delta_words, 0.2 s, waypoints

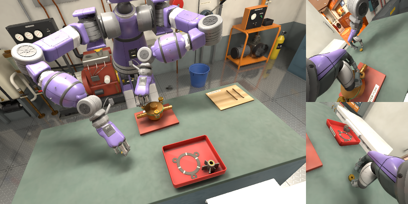R -197 561 361, 0 100 0, 69 0 -72, 31, tips 15 24 124, 24 69 125, 6 70 125, -10 40 66. L -106 497 557, 0 100 -2, 23 2 97, 5, tips 18 -32 106, 19 -60 108, 7 -44 65, -10 -42 58. Base. Camera 607, -8 66 75, 99 12 0

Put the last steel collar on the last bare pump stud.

R down 18 away 1 tipaway 0 close 1t500500500i500499500r500500500 L right 1 down 6 away 1 tipnear 1 tipleft 1 close 5t500498499i501504498m500500500r500500500 B500500500
